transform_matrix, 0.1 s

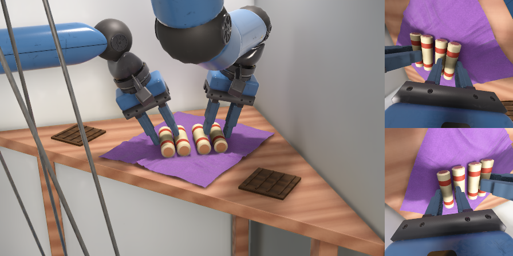R 494 -40 795, -9 28 -96, -66 70 26, 33. L 422 40 794, 35 -23 -91, -57 72 -40, 33. Base. Camera -399 -599 1243, 76 53 -39, 56 -83 -3
right matrix: -0.743 -0.664 -0.087 0.494 -0.658 0.700 0.279 -0.040 -0.124 0.265 -0.956 0.795; gripper: 0.033
left matrix: -0.743 -0.571 0.348 0.422 -0.658 0.719 -0.225 0.040 -0.121 -0.396 -0.910 0.794; gripper: 0.033
base: 0.000 0.000 0.000

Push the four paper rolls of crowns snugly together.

right matrix: -0.742 -0.659 -0.125 0.489 -0.663 0.690 0.291 -0.035 -0.106 0.299 -0.949 0.797
left matrix: -0.743 -0.569 0.352 0.427 -0.661 0.706 -0.253 0.035 -0.105 -0.421 -0.901 0.798
